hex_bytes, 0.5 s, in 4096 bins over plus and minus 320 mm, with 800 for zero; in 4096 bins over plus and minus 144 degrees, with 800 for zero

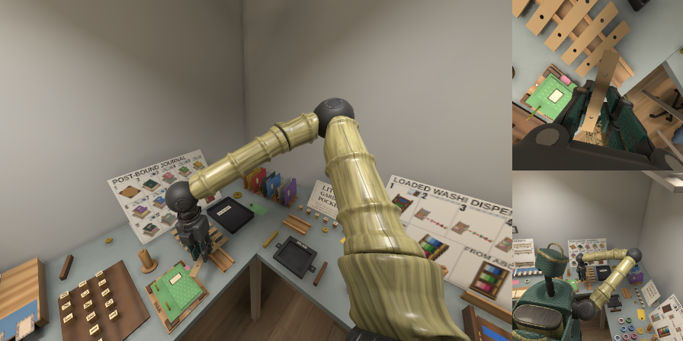R -182 526 363, 9 100 -3, 97 -9 -20, 23. Base. Head -29 30. Camera 634, 0 50 87, 100 0 0

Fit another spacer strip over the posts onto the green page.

61168075183682C55DD6F800800800800800
